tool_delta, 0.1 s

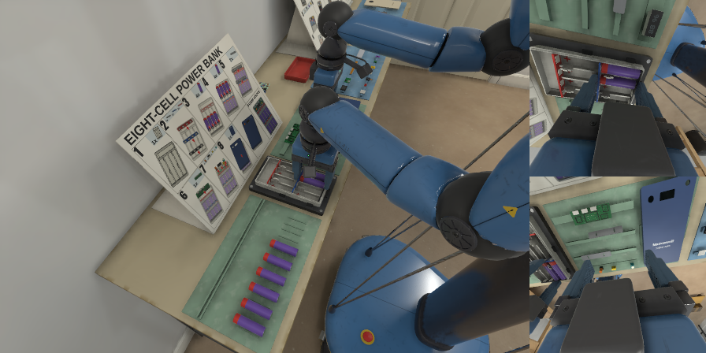R 132 522 643, 0 100 0, 42 0 91, 94. L 82 584 440, 1 100 0, 90 -1 -43, 69. Base. Camera 626, -5 79 61, 100 7 0

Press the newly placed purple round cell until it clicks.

R500500500 L500498496500500500500 B500500500
